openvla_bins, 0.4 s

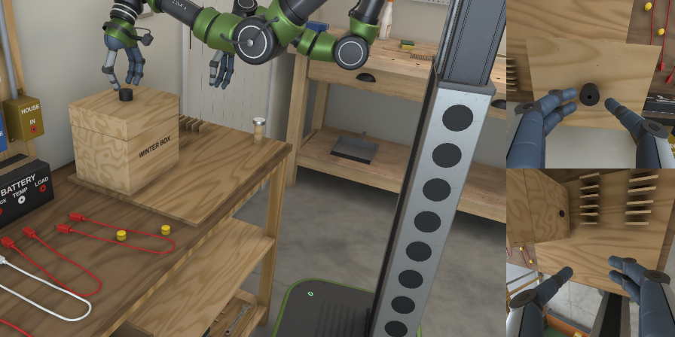R -106 -255 1383, -27 95 15, 28 -7 96, 51, tips 0 -34 145, 12 33 147, -12 33 146. L -320 -216 1169, -5 88 48, -45 41 -80, 40, tips 0 29 145, 12 -28 146, -12 -27 146. Base. Camera 642, 7 -88 -47

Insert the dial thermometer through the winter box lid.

188 158 162 136 218 110 103 128 128 128 128 128 128 128 128 128 111 149 82 153 139 121 83 128 128 128 128 128 128 128 128 128 128 128 128
